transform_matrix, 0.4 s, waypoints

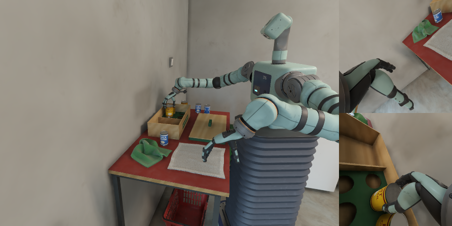R 560 -391 105, 0 0 -100, 95 32 0, 51, tips 13 7 105, 18 70 105, 3 71 105. L 406 471 212, 0 0 -100, -98 20 0, 81, tips 13 10 103, 18 -89 104, 3 -90 105. Base. Camera 577 1002 564, -1 -94 -34, -100 1 0
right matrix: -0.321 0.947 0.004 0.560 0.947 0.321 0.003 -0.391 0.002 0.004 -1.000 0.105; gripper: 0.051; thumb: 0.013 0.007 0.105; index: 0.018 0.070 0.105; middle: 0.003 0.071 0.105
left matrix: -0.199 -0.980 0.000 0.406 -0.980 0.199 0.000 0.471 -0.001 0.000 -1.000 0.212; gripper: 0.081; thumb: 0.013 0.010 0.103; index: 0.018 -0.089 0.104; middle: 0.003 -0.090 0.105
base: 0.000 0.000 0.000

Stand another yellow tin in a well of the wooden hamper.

right matrix: -0.321 0.947 0.004 0.560 0.947 0.321 0.002 -0.391 0.001 0.004 -1.000 0.096; gripper: 0.036; thumb: 0.015 0.036 0.099; index: 0.017 0.051 0.102; middle: 0.004 0.061 0.103
left matrix: -0.199 -0.980 0.002 0.406 -0.980 0.199 0.000 0.471 0.000 -0.001 -1.000 0.212
